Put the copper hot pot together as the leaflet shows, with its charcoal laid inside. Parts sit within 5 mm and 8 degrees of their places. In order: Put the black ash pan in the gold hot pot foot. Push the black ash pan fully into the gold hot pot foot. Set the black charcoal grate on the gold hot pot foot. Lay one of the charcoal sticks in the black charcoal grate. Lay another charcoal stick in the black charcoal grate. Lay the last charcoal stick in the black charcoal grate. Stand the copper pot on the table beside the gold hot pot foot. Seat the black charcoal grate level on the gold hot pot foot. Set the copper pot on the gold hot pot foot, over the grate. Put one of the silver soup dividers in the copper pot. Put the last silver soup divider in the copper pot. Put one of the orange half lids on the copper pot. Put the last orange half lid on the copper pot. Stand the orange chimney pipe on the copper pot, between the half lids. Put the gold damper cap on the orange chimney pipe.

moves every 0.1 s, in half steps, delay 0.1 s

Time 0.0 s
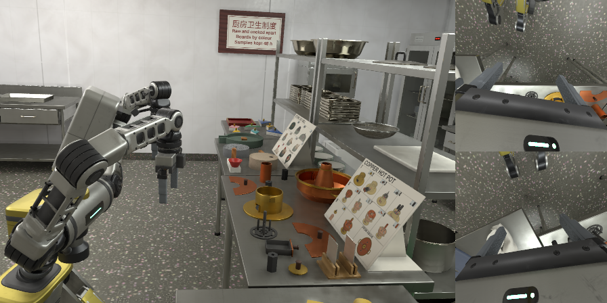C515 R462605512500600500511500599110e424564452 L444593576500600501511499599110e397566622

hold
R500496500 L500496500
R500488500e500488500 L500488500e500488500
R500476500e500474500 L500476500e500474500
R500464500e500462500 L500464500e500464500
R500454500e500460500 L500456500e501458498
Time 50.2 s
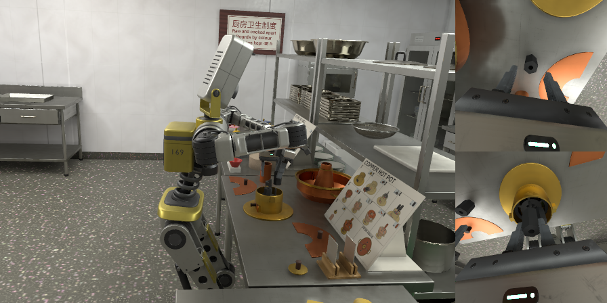C515 R558633644474597497511500401030e559571575 L556651697500600500400500499056e503587745

R500500500
hold
R498500499
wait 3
R500502500
R498506499
R496512499499500502500
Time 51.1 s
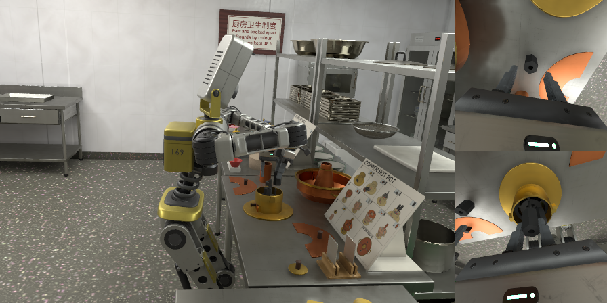C515 R558633643475597497511500401030e559571574 L556651697500600500400500499056e503587745

R496518499
R496520499
R496522499502500501500
R498524499
R500526500
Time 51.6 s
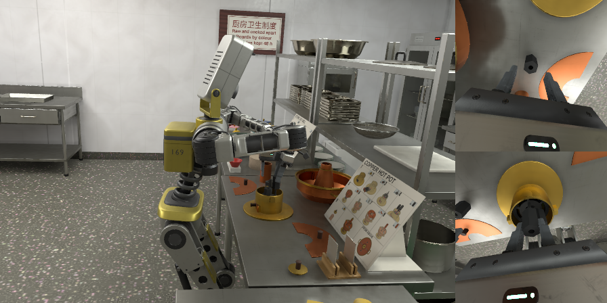C515 R557638643474596497511500401030e560574574 L556651697500600500400500499056e503587745

R500532500
R500536500
R500534500
R499528502
R500520500
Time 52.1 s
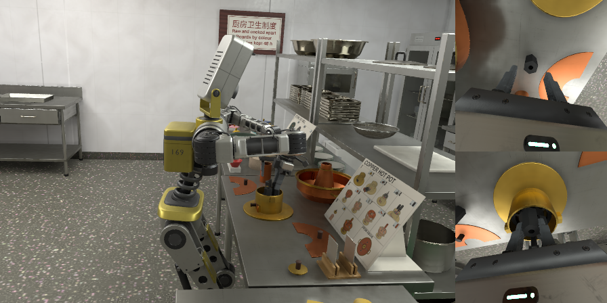C515 R557646643473596497511500401030e560578575 L556651697500600500400500499056e503587745

R500510500
R500504500
hold
hold
R500502500500500500512
hold
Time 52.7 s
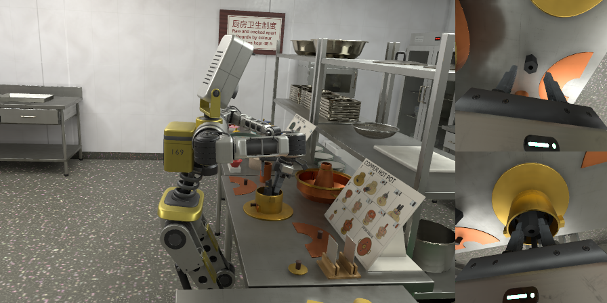C515 R557649643473596497511500401030e560580575 L556651697500600500400500499056e503587745

hold
hold
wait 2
R504490501 L500508500
R508478499 L500518500
R513462490500508500500 L502530501501500498500
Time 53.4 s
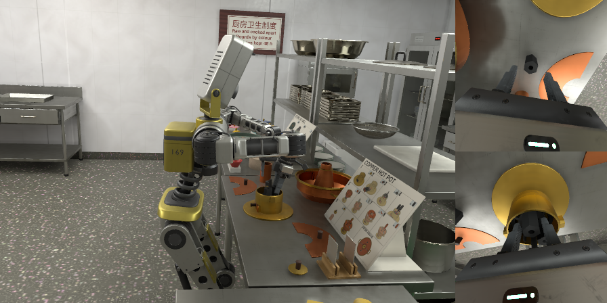C515 R558648643473596497511500401042e560579575 L556652697500600500400500499056e503587745

R518452479500518497486 L502540501
R523450460499530494500 L500540500
R527454439499544492500 L500536500
R532468418498560490500 L500526500
R537484400496570489500e486460392 L500516500500502500460
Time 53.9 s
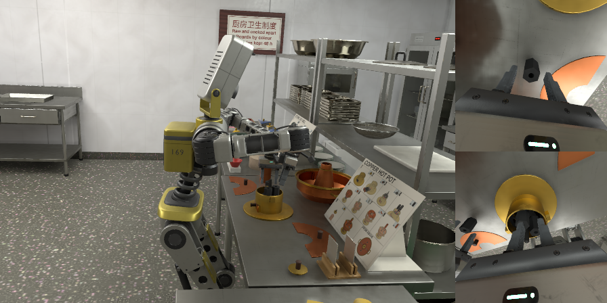C515 R564636632479598504483500402028e560569558 L557662697500600500400500499056e505589744

R537494393495574488500e476460394 L500508500500502500460
R539496391493576489500 L500502500500500500460
R538496389491578489500 L500500500500500500490
R538496389489578491500 L500500500500500500490
R536500395488572493500 L497500500500500500490
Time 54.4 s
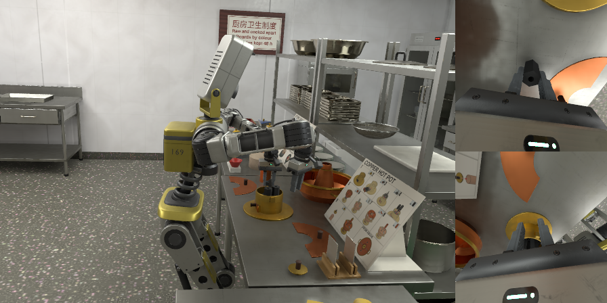C515 R573634606493599508427500431028e554562536 L557663697500600500400500499030e505590744

R533508405488566495500
R524522424490554497500 L500500500
R518530444493538499500
R511530468496522499500
R506522484497510500500
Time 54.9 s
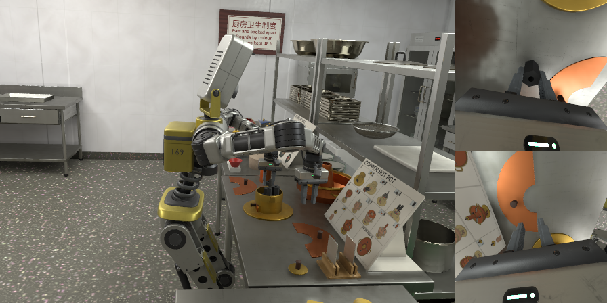C515 R581639582500600501402500482028e547561522 L556663697500600500400500499030e505590744

R501512496
hold
R500500500498500499500
hold
R500500500500500500500
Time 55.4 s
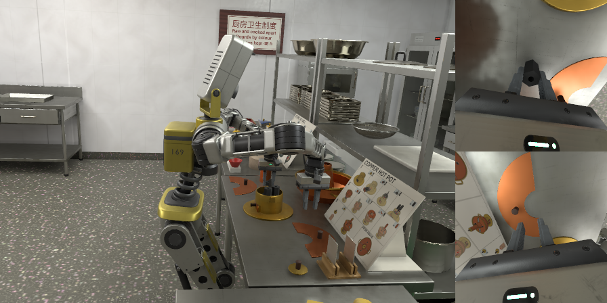C515 R581641581500600500401500485028e547562522 L556663697500600500400500499030e505590744

L500498500
L500488500
L500472500
L501446496500498500500
L499422489500496500500
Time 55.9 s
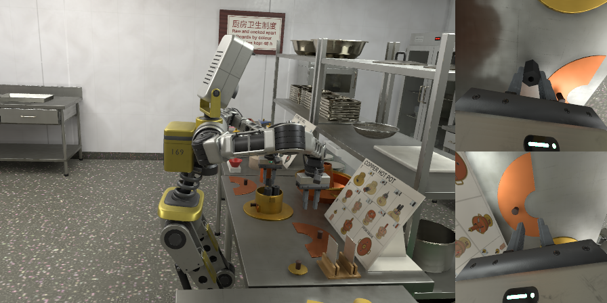C515 R582641581500600500401500485028e547562522 L556659697500600500400500499030e504589744

L493416474500490500500
L490422455500484500500
L488438433499476502500e547490487
L485454415500468503500e569488480
L481466401502462501500e587494468
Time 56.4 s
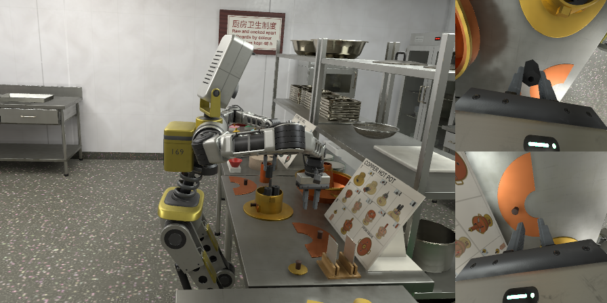C515 R581641581500600500401500485028e547562522 L554639685500600500401500484030e508586743

L478472393500460500500e594500456
L478480393500460500500e600498443
L480488400499462502500e594498435
L482498415499468502500
L488504433500474500500
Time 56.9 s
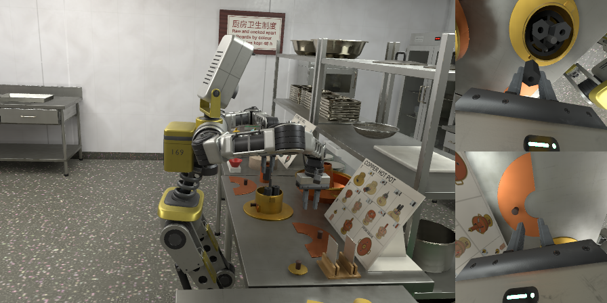C515 R582641581500600500401500485028e547562522 L549634658500600500413500451030e534585730

L492502457500482500500
L495492475498488499500
L497490487
hold
hold
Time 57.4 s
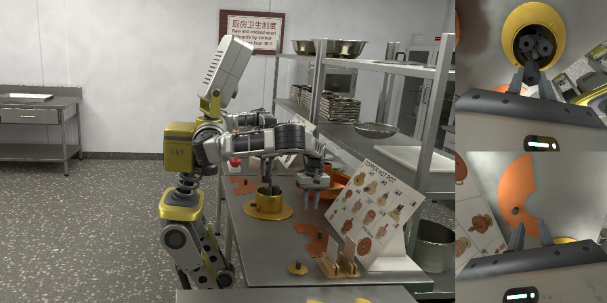C515 R581641581500600500401500485028e547562522 L547633649500600500419500441030e543585721

hold
L500502500
L501506498
L503512497
L502516494500502500500
L501520496
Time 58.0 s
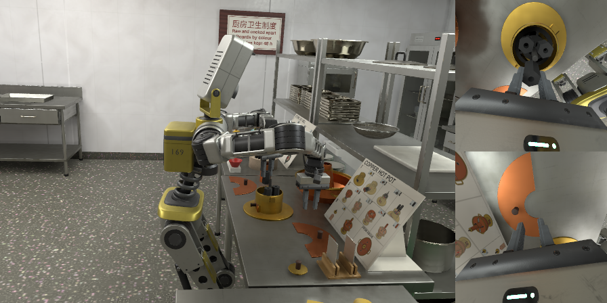C515 R581641581500600500401500485028e547562522 L547635648500600500419500441030e544586720

L501524498
L501526498
L500526500
L500530500
L500536500
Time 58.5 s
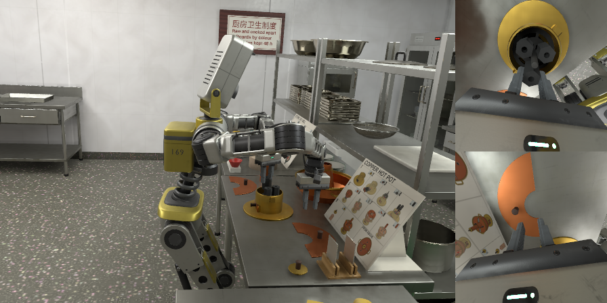C515 R582641581500600500401500485028e547562522 L548642648500600500419500441030e544589720

L500536500
L500528500
L500518500
L500510500
hold
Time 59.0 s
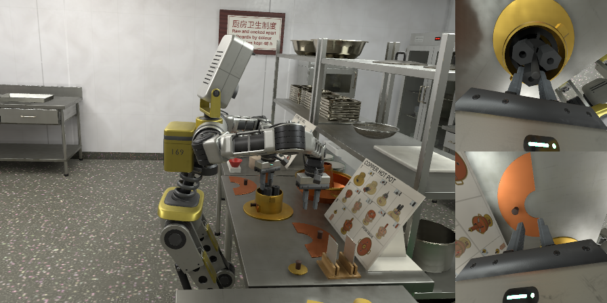C515 R582641581500600500401500485028e547562522 L548649648500600500419500441030e543593720

L500502500
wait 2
L500502500499500502512
hold
L500502500500500500500
hold
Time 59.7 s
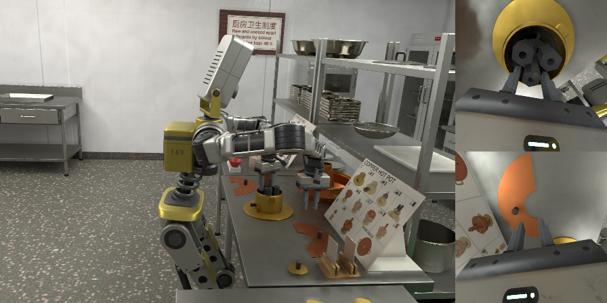C515 R582641581500600500401500485028e547562522 L548649648500600499419499441042e543594720

hold
hold
L500490500
L502478501
L509462505
L521448510500502500465
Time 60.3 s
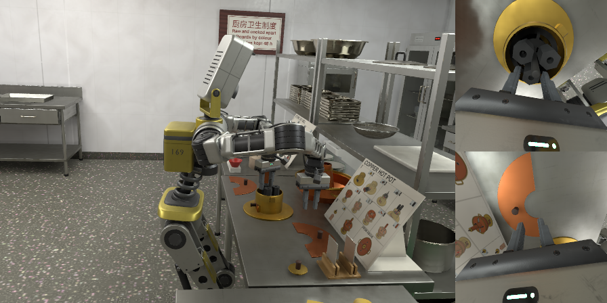C515 R582641581500600500401500485028e547562522 L548647648500600499419500441042e543593720

L540442521
L558444530500502500500
L579454543500504500500
L594464550e486476517
L602472556500504500500
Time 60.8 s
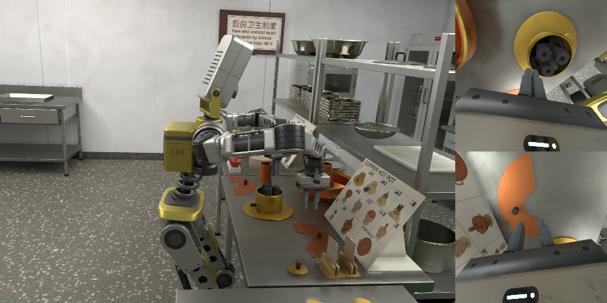C515 R581641581500600500401500485028e547562522 L560633655500600499418500443003e541586724

L604476556500506500500
L607478556500506500500
L607478556501506498500
L607478556
L607478556501504498500
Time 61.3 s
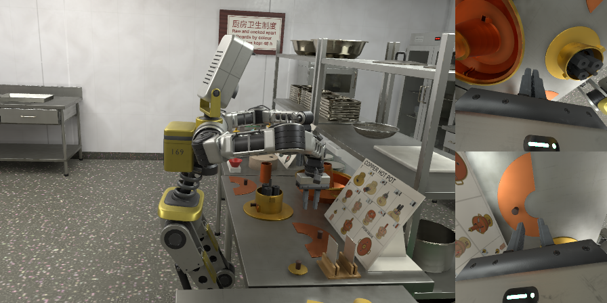C515 R582641581500600500401500485028e547562522 L589626670499600499415499447003e541582723

L604480556501506498500
L600486552500506497500
L583500544
L567510535503504497500
L546504523
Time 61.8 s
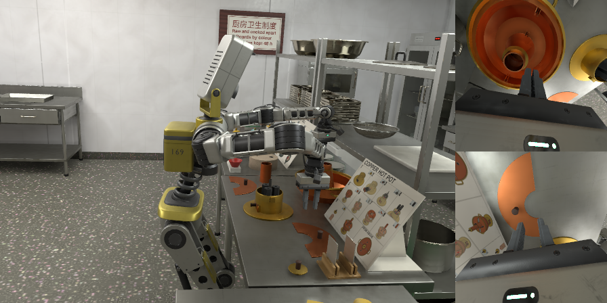C515 R582641581500600500401500485028e547562522 L615622684499600498413498450003e550579712

L529494512
L515494504
hold
hold
hold
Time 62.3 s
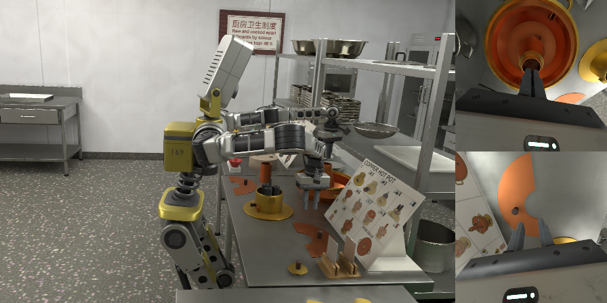C515 R582641581500600500401500485028e547562522 L622622688500600500412500452003e553578706

L500508500
L500516500
L500528500500498500500
L498536499
L498538499
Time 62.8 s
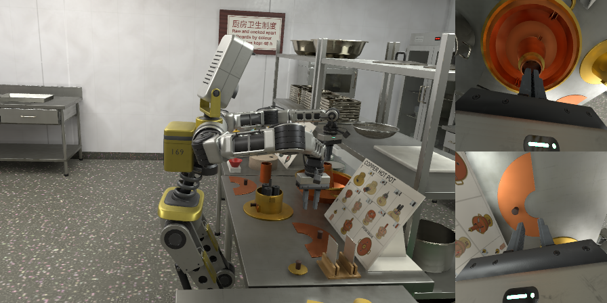C515 R581641581500600500401500485028e547562522 L622627688500600500413500451003e553581707

L500534500
L501524498
L500516500502500501520
L500508500
L501506498
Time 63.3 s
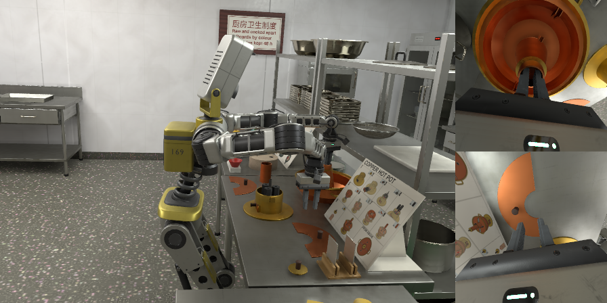C515 R581641581500600500401500485028e547562522 L622633688500600500413500451017e553583707

L500504500
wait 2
L500496500
L498486499
L494464495
L485438490
L471420478500502497500
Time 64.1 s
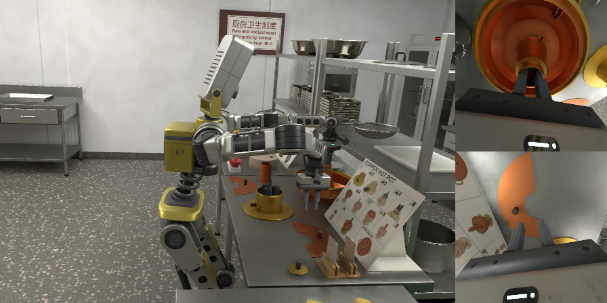C515 R582641581500600500401500485028e547562522 L621630687499600501413499451017e552581708

L456422471
L441430461498504499500
L431438455499504502500
L423442449499506502500e479472525
L422444450e479462522
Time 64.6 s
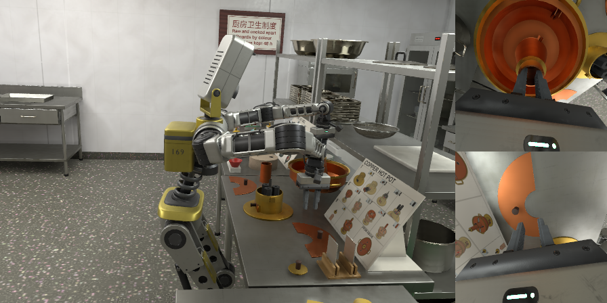C515 R582641581500600500401500485028e547562522 L609615679500600500412500453017e548577714

L420446449500504500500e477452518
L419448450500504500500e480452512
L420448449500506500500e485460506
L422446450e484452500
L421446447499504502500e487450494
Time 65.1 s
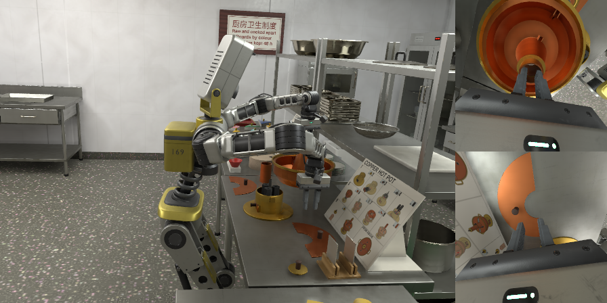C515 R582641581500600500401500485028e547562522 L588604666500600501410500457017e543567719

L421446447499506502500
L421446447
L422448450498504499500e489448483
L425452450498506499500e485444480
L429458454500506500500
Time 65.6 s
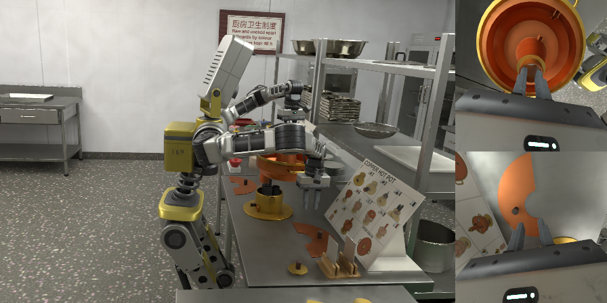C515 R582641581500600500401500485028e547562522 L566592652499600500408500460017e540555716

L441480461
L456510471
L473532483499502502500
L485546490
L494554495
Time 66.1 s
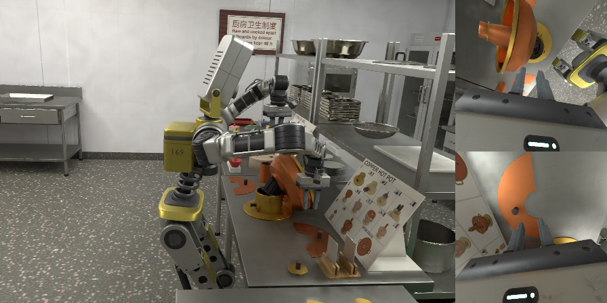C515 R581641581500600500401500485028e547562522 L552591643500600500407500463023e540550713

L498552499
L500538500
L500522500
L500510500
hold
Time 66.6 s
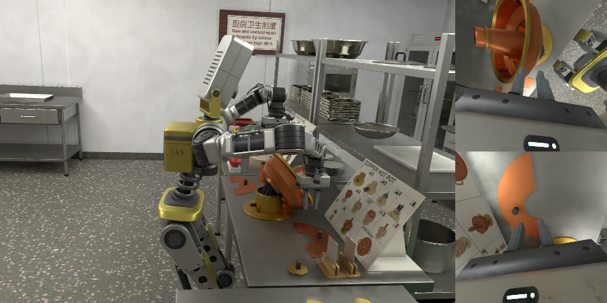C515 R581641581500600500401500485028e547562522 L551600642499600500407500463023e542554713

hold
hold
hold
hold
R500498503503496500500 L501500511503496503504
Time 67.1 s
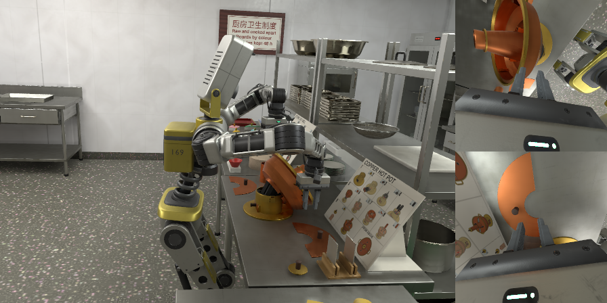C515 R582641581500600500401500485028e547562522 L551601642500600500407500464023e542554713

R503494505506488499500 L502500525506490508500
R505490509511478499500 L506502549510480516500e485502521
R508488515518470500500 L508502569512470526500
R509484521522462502500 L508502587514460533500
R510482522523458504500 L509502599515454536500
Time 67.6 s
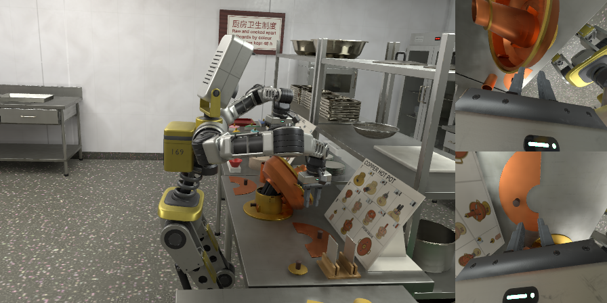C515 R583639584499599510406503467028e546564520 L552601655484598506416490447027e539555718

R510480522525456505500 L512502601514452540500e465510539
R507478519525454508500 L512504598511450540500e462494530
R507478519524454509500 L514512590508448540500e469496524
R506480521522456511500 L516522581505446541500e482508519
R505482522520456514500 L522536570501444540500e497524513
